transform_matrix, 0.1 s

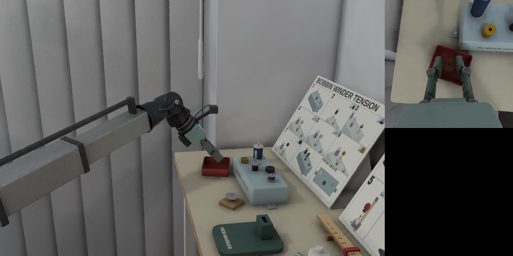R 738 690 54, 64 17 -75, 26 -97 0, 31. Base. Camera 694 -557 576, -2 94 -33, 100 2 0
matrix: 0.724 0.259 0.640 0.738 0.194 -0.966 0.171 0.690 0.662 0.000 -0.749 0.054; gripper: 0.031
base: 0.000 0.000 0.000

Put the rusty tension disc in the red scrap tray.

matrix: 0.724 0.259 0.640 0.738 0.194 -0.966 0.171 0.688 0.662 0.000 -0.749 0.034; gripper: 0.000
